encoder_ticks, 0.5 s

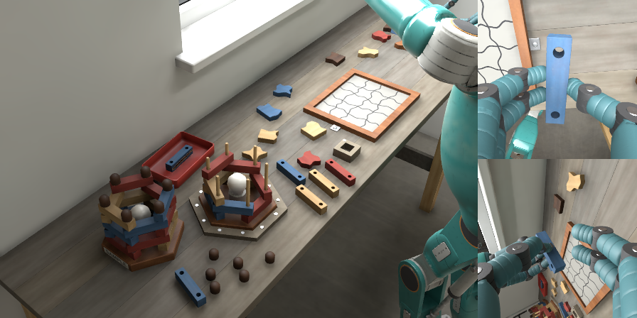R joints 94 88 -103 124 34 -5 -123, 489 -165 197, 56 66 -51, -33 -39 -86, 28, tips 0 -23 146, 12 22 147, -12 22 147. L joints 104 26 -81 72 -83 85 0, 501 -30 165, 1 1 -100, 38 -92 0, 14, tips 0 15 144, 12 -16 146, -12 -15 146. Torso joints 477. Base. Camera -698 956 924, 71 -27 -65, -36 -93 0
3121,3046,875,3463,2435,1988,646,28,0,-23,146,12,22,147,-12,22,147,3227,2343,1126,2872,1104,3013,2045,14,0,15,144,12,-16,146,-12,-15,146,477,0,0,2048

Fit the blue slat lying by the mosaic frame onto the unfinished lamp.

3122,3046,875,3464,2435,1988,646,28,0,-23,145,12,22,147,-12,22,147,3250,2349,1140,2868,1123,3040,2042,0,0,-8,133,12,4,137,-12,5,138,477,0,0,2048
